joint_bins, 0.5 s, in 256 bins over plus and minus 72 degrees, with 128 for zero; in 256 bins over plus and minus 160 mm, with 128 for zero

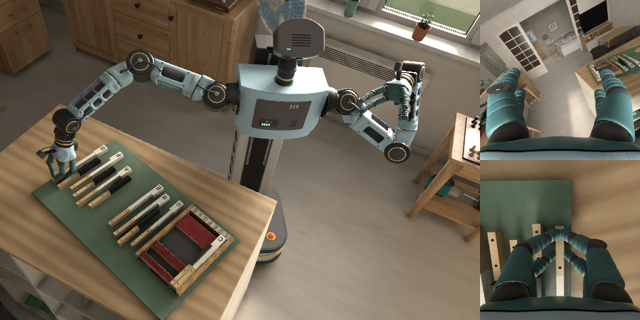R joints 53 116 -83 73 -65 48 -92, 234 -777 34, 26 -25 -93, -70 -72 0, 0, tips 19 -6 130, 19 6 130, -19 11 131, -19 -12 131. L joints 43 49 50 140 -69 97 -92, 278 256 440, 74 -67 -8, -63 -65 -42, 112, tips 19 66 131, 19 -66 131, -19 -66 131, -19 66 131. Torso joints 657. Base. Camera 1109 -341 1184, -63 14 -76, 8 99 12

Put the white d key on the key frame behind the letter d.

127 131 134 129 127 134 129 0 128 126 130 128 132 131 128 131 131 128 124 131 128 128 128 128 128 128 128 255 128 128 128 128 128 128 128 128 128 128 128 128 128 128 128 128
